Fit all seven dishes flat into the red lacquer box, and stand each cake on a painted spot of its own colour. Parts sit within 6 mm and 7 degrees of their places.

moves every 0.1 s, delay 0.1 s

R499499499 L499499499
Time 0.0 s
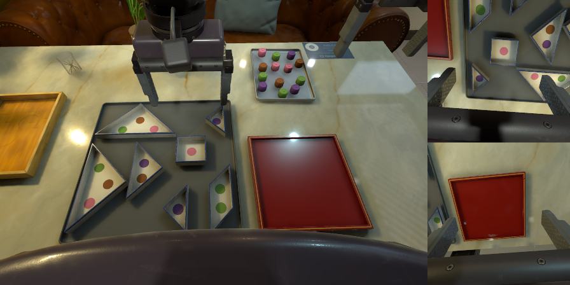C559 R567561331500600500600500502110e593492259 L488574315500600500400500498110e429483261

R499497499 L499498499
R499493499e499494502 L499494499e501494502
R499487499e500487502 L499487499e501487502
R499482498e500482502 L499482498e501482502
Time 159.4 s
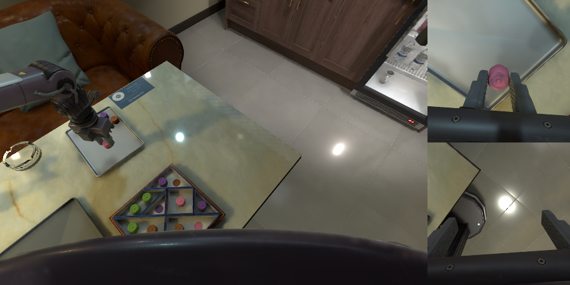C559 R606561338500600500600500502110e595494262 L407662344500600501599501487028e383557284

L549500460499489500500
L549500460500489499500
L548499461500489499500
L548500460499489500500
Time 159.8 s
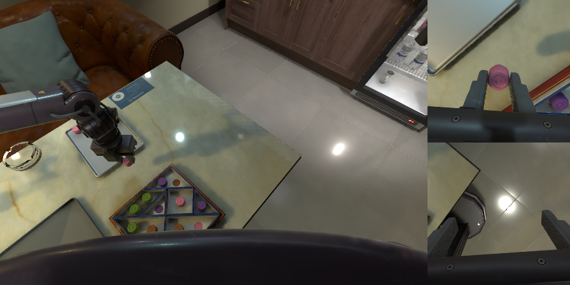C559 R606561338500600500600500502110e595494262 L428662327500600501600500503028e381558281

L548500461500489500500
L548500461500489500500e516508519
L548500461500489499500e522508523
L548500461500488499500
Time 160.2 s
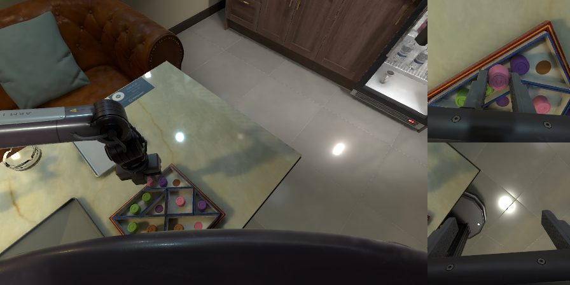C559 R606561338500600500600500502110e595494263 L450662310499600500598501519028e386562287

L547499460499488500500
L548499460499489500500e543510532
L547501462500490500500e551505533
L541502466500491500500e554499529
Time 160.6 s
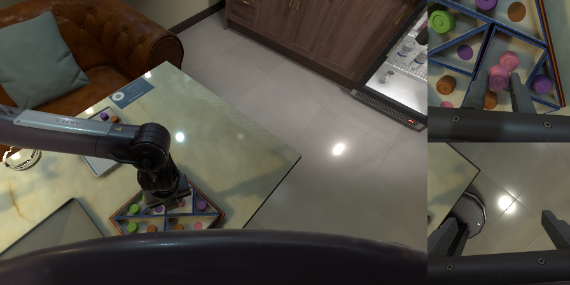C559 R606561338500600500600500502110e595494263 L471662292500600500593500536028e401567300

L535503470500493500500e548503521
L526504478500495500500e536509511
L517505484500497499500e525505506
L508504491e512499504
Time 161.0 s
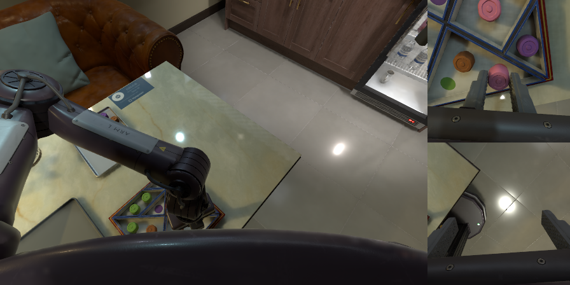C559 R605561338500600500600500502110e594494262 L485664281499600500590501544028e422569309

Le504499501
hold
hold
hold
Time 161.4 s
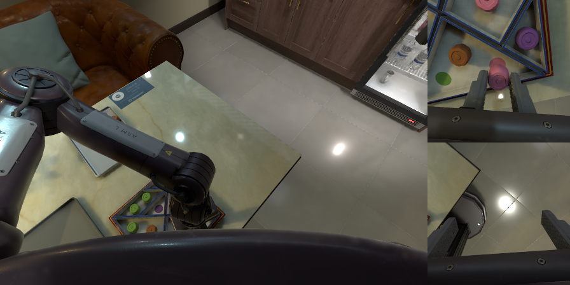C559 R605561338500600500600500502110e594494263 L487665280500600500589500545028e426569310

hold
L499500500
L498500501
hold
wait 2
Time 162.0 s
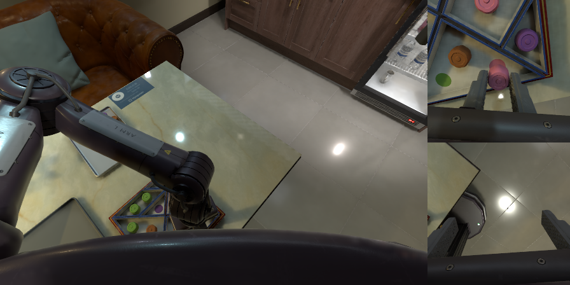C559 R605561338500600500600500502110e594494263 L486665280500600500589500545028e425569310

L499505497500499500500
L499511496
L499513497
L499512498
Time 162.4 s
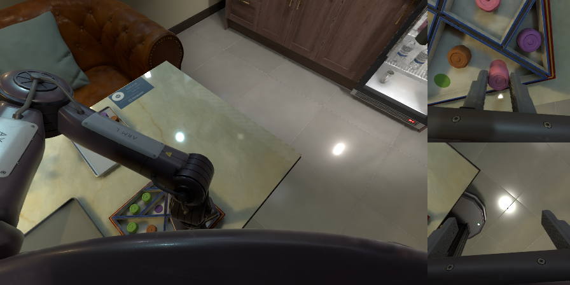C559 R605561338500600500600500502110e594494263 L486667280500600500589500546028e425570309

L499510499
L499507499500500500503
L499503499
hold
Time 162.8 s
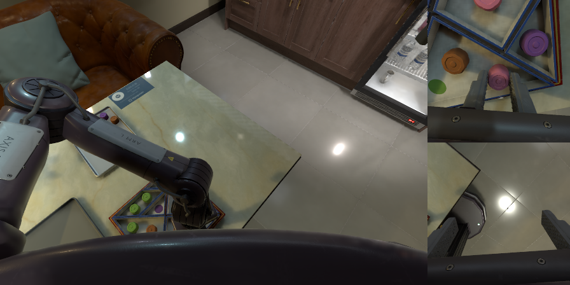C559 R605561338500600500600500502110e594494263 L486672279500600500589500546028e425573309

L500500499
hold
hold
hold
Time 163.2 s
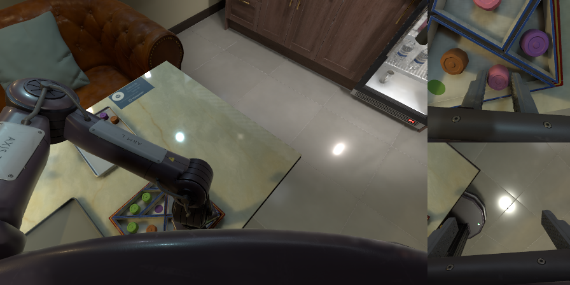C559 R605561338500600500600500502110e594494263 L486672279500600500589500546031e426573309

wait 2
L499493499
L499485499
L499477500
L499473499e502477505
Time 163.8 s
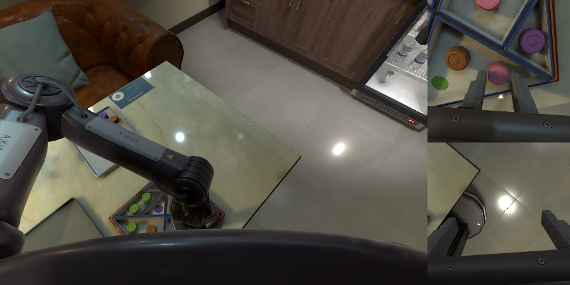C559 R605561338500600500600500502110e594494263 L486668279500600500589500546031e425572309

L499472499e505468507
L499475499e504474504
L499485499
L499495499
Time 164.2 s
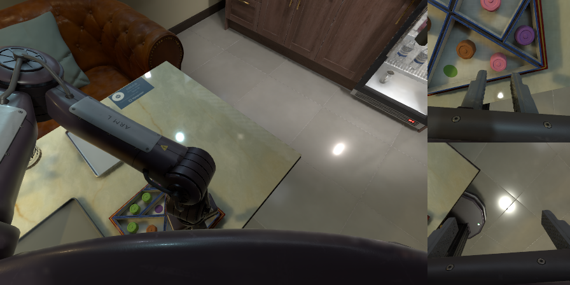C559 R605561338500600500600500502110e594494263 L486657279500600500589500545031e426561311

hold
hold
hold
B505495500
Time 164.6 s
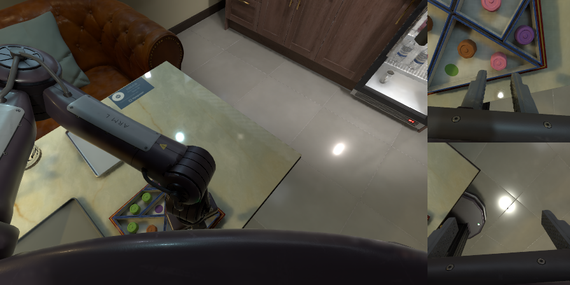C559 R605561338500600500600500502110e595494262 L486657279500600500589500546031e426560311

B514486500
B524476500
L503500503 B532469500
B538463499
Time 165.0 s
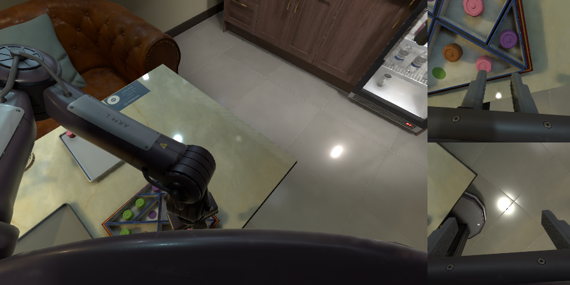C559 R606560339501600501600499502110e594494263 L487657281500600500589500546031e426560311

B542459499
B543458499
B541461500
B536465500
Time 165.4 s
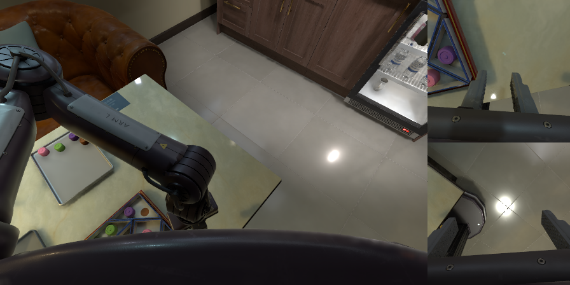C559 R605561338500600500600500502110e592494260 L486656279500600500589500546031e424560308

B530470499
B523478499
B514487500
hold
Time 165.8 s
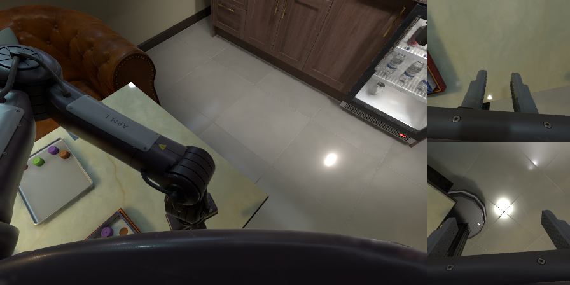C559 R605561338500600500600500502110e593494260 L485656279499600500589501546031e424560309

hold
hold
hold
hold
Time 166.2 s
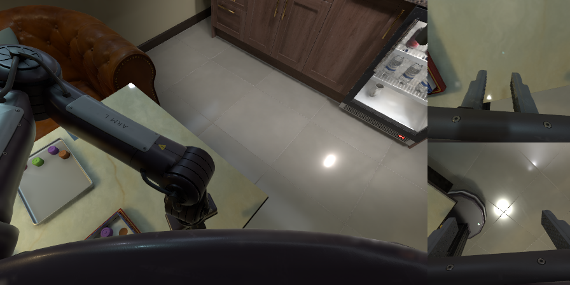C559 R605560338500600501600500502110e595494263 L486656279500600500589500546031e427560312

hold
hold
hold
hold
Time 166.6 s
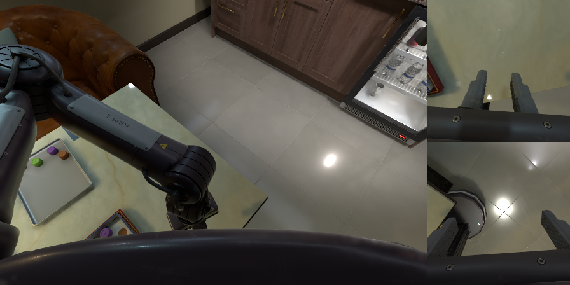C559 R605561338500600500600500502110e594494262 L486656279500600500589500546031e426560311

hold
L487500505
L474501513500500500505
L462502518
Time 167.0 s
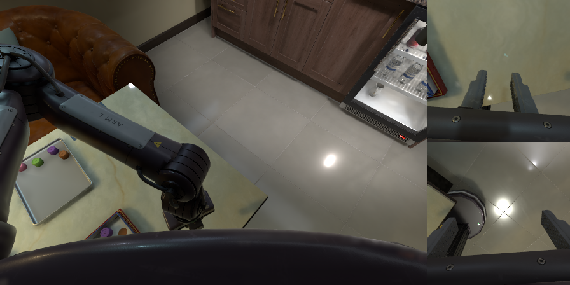C559 R605561338500600500600500502110e594494263 L482657281500600500589500546031e423560311

L454503520500499499500
L448503523
L446503524e445486463
L446502525500499500500
